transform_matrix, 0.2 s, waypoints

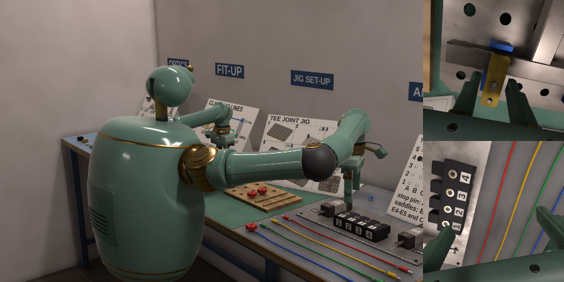R 480 -425 172, 0 -1 -100, -89 -45 1, 110. L 566 308 95, -1 0 -100, 4 100 0, 35. Base. Camera -697 -1320 707, 58 78 -25, 80 -60 -4
right matrix: 0.450 -0.893 -0.003 0.480 -0.893 -0.450 -0.006 -0.425 0.004 0.005 -1.000 0.172; gripper: 0.110
left matrix: -0.999 0.043 -0.008 0.566 0.043 0.999 -0.002 0.308 0.008 -0.002 -1.000 0.095; gripper: 0.035
base: 0.000 0.000 0.000

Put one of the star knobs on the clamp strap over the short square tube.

right matrix: 0.450 -0.893 -0.003 0.479 -0.893 -0.450 -0.006 -0.425 0.004 0.005 -1.000 0.171
left matrix: -0.999 0.039 -0.002 0.566 0.039 0.999 -0.002 0.306 0.002 -0.002 -1.000 0.117
